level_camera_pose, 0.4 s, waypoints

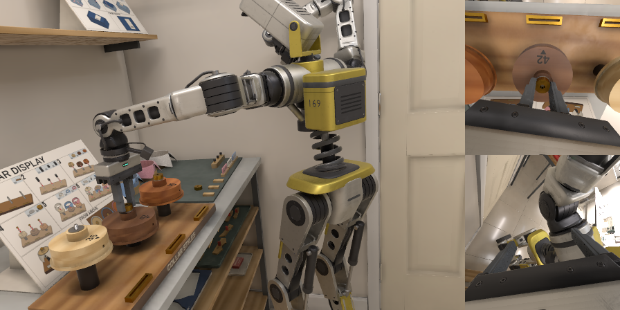R 286 75 1394, 61 64 -46, 24 -70 -67, 110. L -309 329 861, 0 100 0, -46 0 -89, 26. Base. Camera 467, -3 26 97, 99 11 0
R572519599561564454524430433110 L423582465500600500454500411026 B500500500

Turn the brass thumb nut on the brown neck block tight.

L423582465500600500402500481000
